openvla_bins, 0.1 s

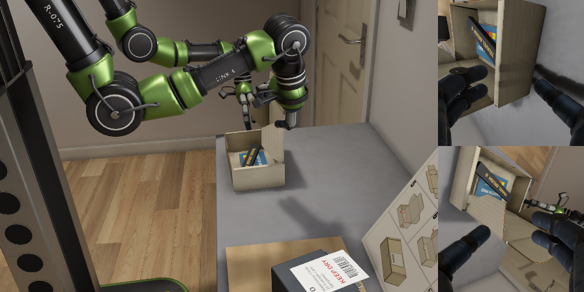R 125 -81 975, -17 30 94, -52 -84 17, 44, tips 0 -31 145, 12 30 147, -12 30 147. L 97 -72 1312, 12 91 -40, 2 40 91, 50, tips 0 34 146, 12 -33 147, -12 -33 147. Base. Camera 1423, -9 -88 -47

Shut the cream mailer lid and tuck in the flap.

141 117 133 138 131 138 90 128 128 128 128 128 128 128 128 128 128 128 128 128 128 128 101 128 128 128 128 128 128 128 128 128 128 128 128
